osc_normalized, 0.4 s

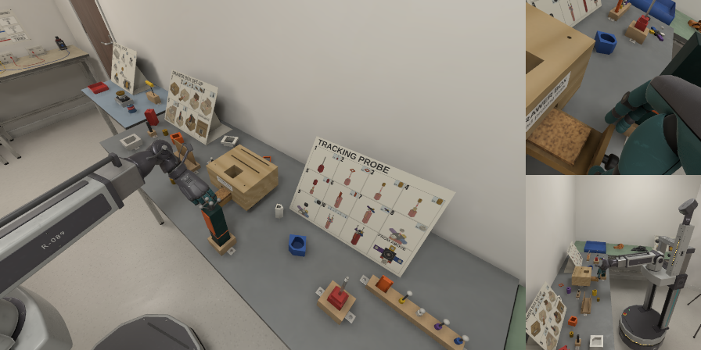R 614 -155 107, 24 -7 -97, -34 -94 -1, 48, tips 15 16 122, 24 80 123, 6 79 123, -9 31 78, -18 32 70. Base. Camera 202 -598 756, 63 33 -70, 41 -91 -6

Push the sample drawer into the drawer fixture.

[-0.119, 0.043, -0.131, -0.017, -0.005, 0.001, 0.24, 0.007, 0.016, -0.005, -0.006, -0.028, 0.000, 0.000, -0.026, -0.006, 0.000, 0.000, 0.000, 0.000, 0.000, 0.000, 0.000, 0.000, 0.000]
